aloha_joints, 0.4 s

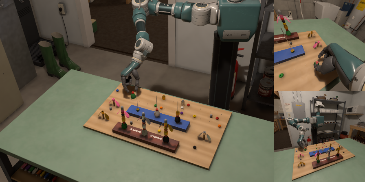R joints 86 109 -101 121 -138 51 -74, 410 -502 63, 41 19 -89, 42 -91 0, 15, tips 15 26 124, 15 68 125, 6 43 74, -10 40 66, -21 39 60. Torso joints 622. Base. Camera 1659 -248 1054, -77 -14 -62, -13 99 -6
[1.507, 1.910, -1.762, 2.115, -2.411, 0.891, -1.290, 0.16, 0.015, 0.026, 0.124, 0.015, 0.068, 0.125, 0.006, 0.043, 0.074, -0.010, 0.040, 0.066, -0.021, 0.039, 0.060, 0.622, 0.000, 0.000, 0.000]

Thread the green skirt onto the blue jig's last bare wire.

[1.495, 1.895, -1.797, 2.105, -2.458, 0.866, -1.245, 0.09, 0.015, 0.030, 0.124, 0.015, 0.064, 0.125, 0.006, 0.043, 0.074, -0.010, 0.040, 0.065, -0.021, 0.039, 0.060, 0.622, 0.000, 0.000, 0.000]
